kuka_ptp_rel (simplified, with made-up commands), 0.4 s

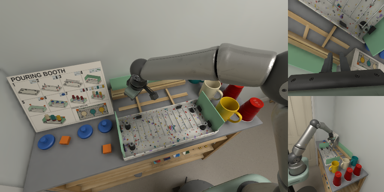R joints -20 32 18 88 -21 45 10, 578 327 159, 30 10 -95, -59 80 -10, 17. Torso joints 520. Base. Camera 162 392 682, 60 -16 -78, -28 -96 -1

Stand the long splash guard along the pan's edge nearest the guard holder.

PTP_REL {A1 7.26, A2 5.86, A3 4.36, A4 -10.24, A5 -0.24, A6 8.12, A7 -22.59}
